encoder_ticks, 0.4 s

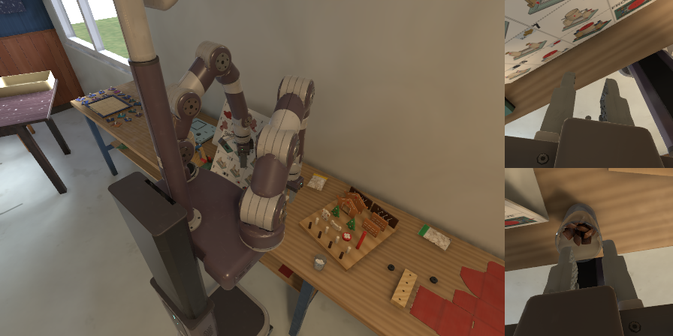R joints -19 35 15 120 -2 9 20, 359 -86 204, 0 0 -100, 2 -100 0, 28. L joints -5 21 20 123 1 17 -35, 356 163 255, -1 0 -100, -64 -77 1, 28. Torso joints 911. Base. Camera -285 -456 993, 57 50 -65, 66 -75 0
1832,2447,2221,3417,2028,2153,2271,28,1991,2292,2271,3445,2054,2239,1646,28,911,0,0,2048

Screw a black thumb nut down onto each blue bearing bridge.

1831,2447,2221,3417,2028,2153,2272,28,1991,2291,2271,3445,2054,2238,1645,28,911,1,-126,2049
